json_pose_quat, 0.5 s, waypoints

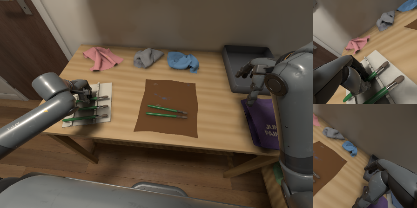R 462 -230 207, 0 0 -100, 100 0 0, 96, tips 17 -13 122, 29 106 123, 6 107 125, -18 107 121. L 469 371 32, 0 -1 -100, -97 -24 0, 8, tips 17 -32 123, 24 -57 124, 6 -56 124, -13 -54 122. Base. Head 8 55. Camera 122 10 550, 57 8 -82, 14 -99 0
{"right": {"position": [0.462, -0.230, 0.207], "rotation": [0.000, -0.707, -0.707, 0.000], "gripper": 0.096, "thumb": [0.017, -0.013, 0.122], "index": [0.029, 0.106, 0.123], "middle": [0.006, 0.107, 0.125], "ring": [-0.018, 0.107, 0.121]}, "left": {"position": [0.469, 0.371, 0.032], "rotation": [0.003, 0.788, -0.615, 0.003], "gripper": 0.008, "thumb": [0.017, -0.032, 0.123], "index": [0.024, -0.057, 0.124], "middle": [0.006, -0.056, 0.124], "ring": [-0.013, -0.054, 0.122]}, "base": [0.000, 0.000, 0.000], "head": [0.139, 0.961]}

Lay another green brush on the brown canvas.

{"right": {"position": [0.462, -0.230, 0.208]}, "left": {"position": [0.467, 0.357, 0.057], "rotation": [0.003, 0.788, -0.616, 0.004], "gripper": 0.000, "thumb": [0.017, -0.040, 0.121], "index": [0.024, -0.052, 0.123], "middle": [0.006, -0.054, 0.123], "ring": [-0.013, -0.053, 0.121]}}
